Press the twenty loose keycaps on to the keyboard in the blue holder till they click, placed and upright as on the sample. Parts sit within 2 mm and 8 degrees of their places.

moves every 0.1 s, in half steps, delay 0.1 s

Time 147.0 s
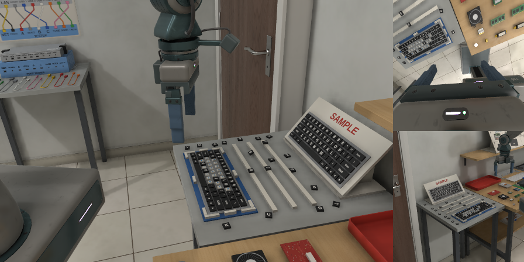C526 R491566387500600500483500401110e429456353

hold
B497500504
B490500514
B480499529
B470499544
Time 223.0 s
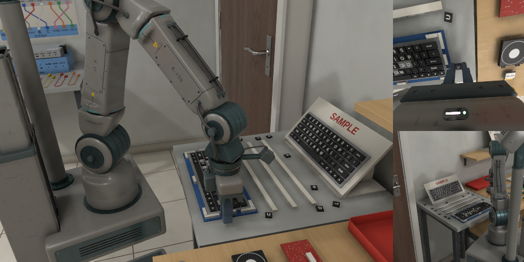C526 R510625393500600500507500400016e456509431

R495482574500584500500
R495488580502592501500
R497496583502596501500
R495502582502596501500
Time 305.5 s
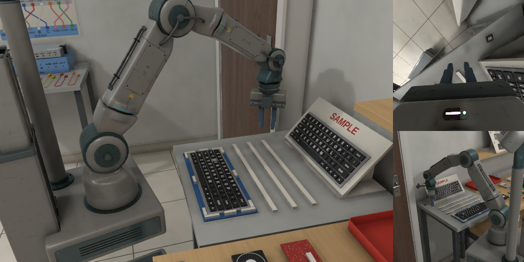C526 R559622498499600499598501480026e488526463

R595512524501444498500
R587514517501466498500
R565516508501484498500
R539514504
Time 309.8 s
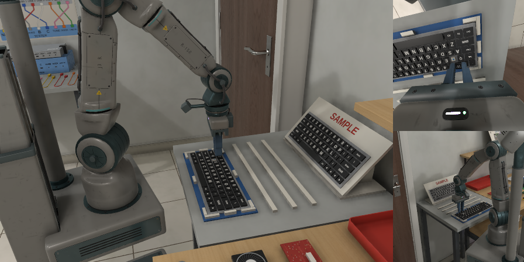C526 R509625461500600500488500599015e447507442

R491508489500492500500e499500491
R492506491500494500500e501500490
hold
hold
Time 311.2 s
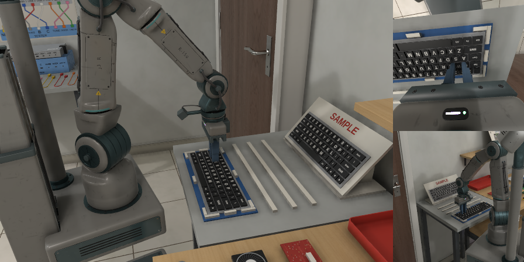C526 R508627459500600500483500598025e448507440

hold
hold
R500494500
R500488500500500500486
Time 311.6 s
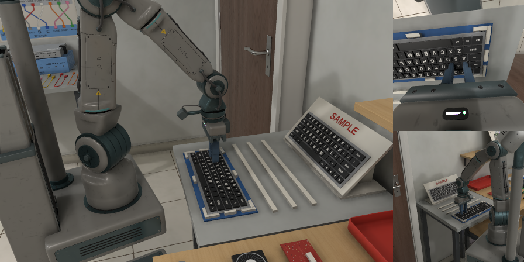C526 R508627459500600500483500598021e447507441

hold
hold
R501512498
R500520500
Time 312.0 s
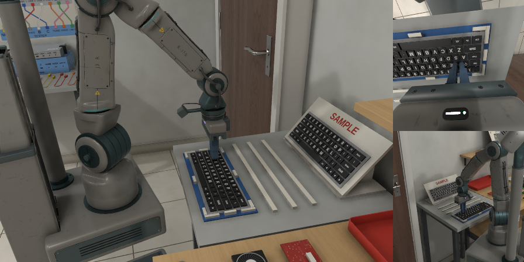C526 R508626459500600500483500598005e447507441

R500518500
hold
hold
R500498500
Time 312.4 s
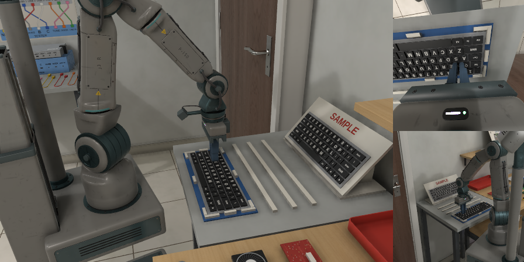C526 R508627459500600500483500598005e448507440

R500486500500504500540
R499478497500522500540
R497480495500544500540
R498488493500568500540
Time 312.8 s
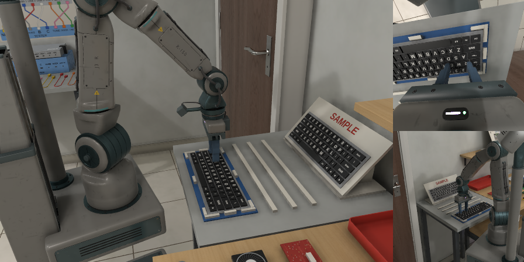C526 R507624459499600500497500600050e445506442

R496490492500584500540
R495492490500594500530
R495492490500596500500
R497490491500596500500
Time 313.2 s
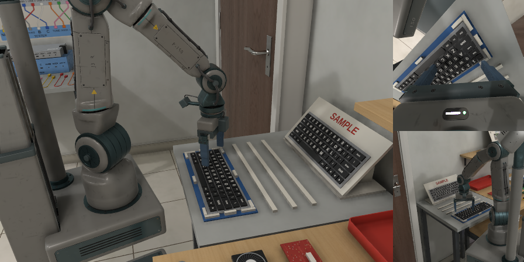C526 R507623457500600500549500587110e442506443

R497488491499596502500e483500514
R497488491499596502500
R495490488500600500500
R495488490500598500500
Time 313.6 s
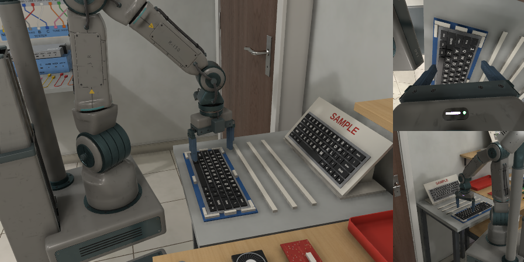C526 R506620455500600500596500529110e438506446

R496488492500594500500
R497488491500596500500
R495490490500596500500
R495490490500596500500
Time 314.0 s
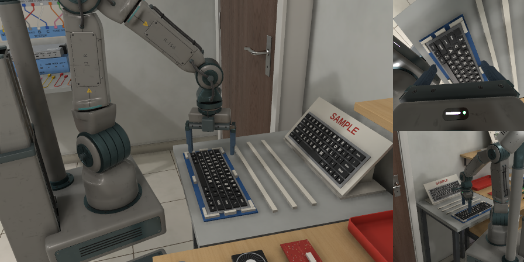C526 R505618453500600500593500463110e434506449

R497490491499596502500e489502522
R497488491500596500500
R497488491500594500500
R497488491500594500500
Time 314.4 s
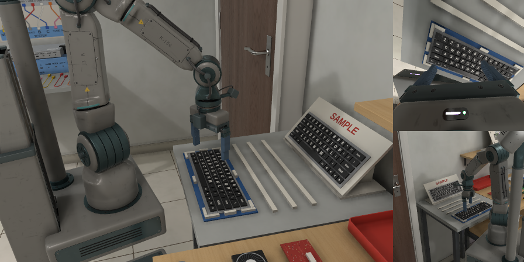C526 R504616451500600500557500418110e432507452

R497490491500596500500e490504530
R495490490500596500500e490506539
R495488490500596500500e490508543
R497488491502594501500e492512546
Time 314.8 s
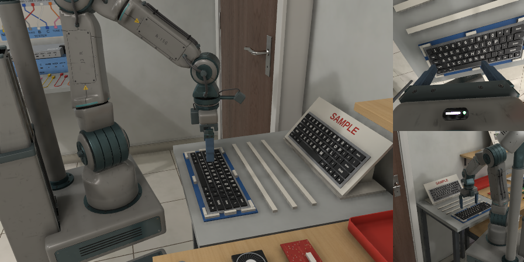C526 R503613449500600500485500401110e429508461

R497488491500594500500e494514551
R497490491500594500500e496516553
R497488491500596500500e498518558
R497488491500596500500e503522564
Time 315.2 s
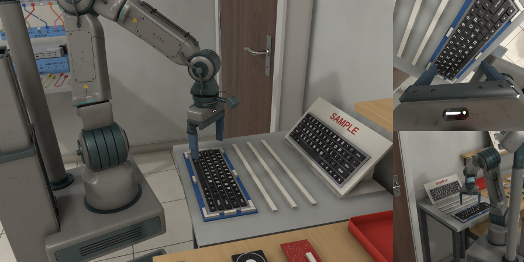C526 R503611447500600500426500432110e428511472

R497488491500594500500e506526567
R495490490500594500500e510530568
R495490490500594500500e515534570
R497488491500594500500e520538569
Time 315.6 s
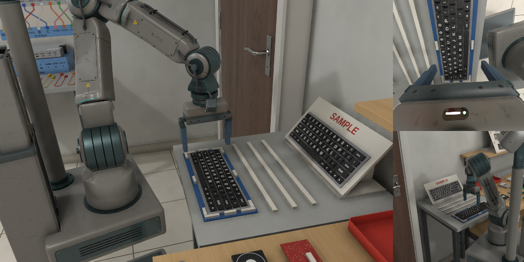C526 R502609445500600500400500493110e430517486

R497488491500596500500e524542569
R497488491500596500500e529546566
R495490490500594500500e534548563
R495490488500594500500e539550561
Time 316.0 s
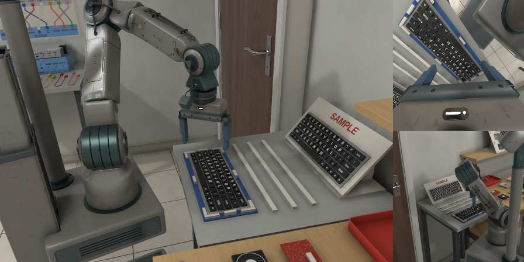C526 R501606444500600500417500556110e436526499

R495490488500594500500e543552556
R497490491500590500500e544550547
R498490493500580500500e540546540
R497492495500560500500e531534527
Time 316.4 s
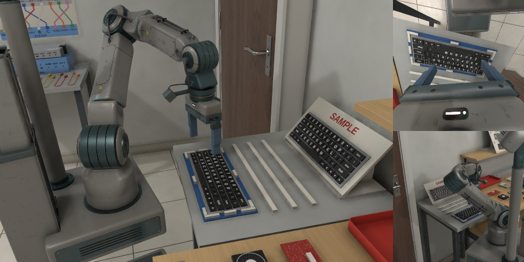C526 R500604442500600500467500594110e444537509

R499496496500536500500e520522515
R499498497500516500500
hold
hold
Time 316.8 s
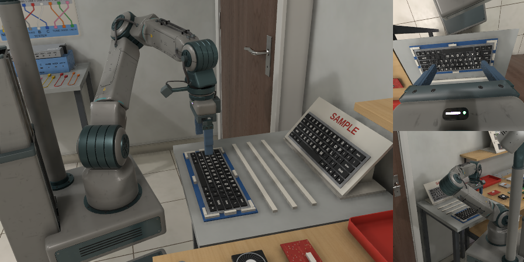C526 R500603441500600500483500599110e447540512

R500500500500500500500
hold
hold
hold
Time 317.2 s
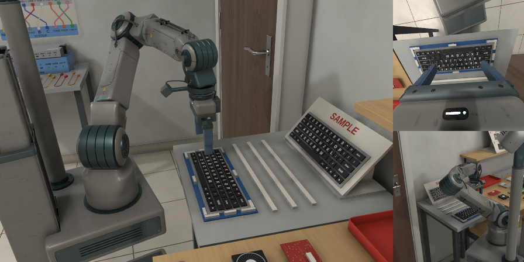C526 R500603441500600500483500599110e447540512

hold
hold
hold
hold
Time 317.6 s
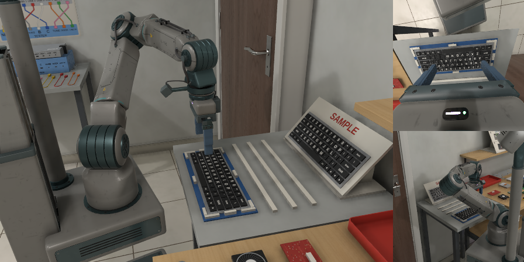C526 R500603441500600500483500599110e447540512

done
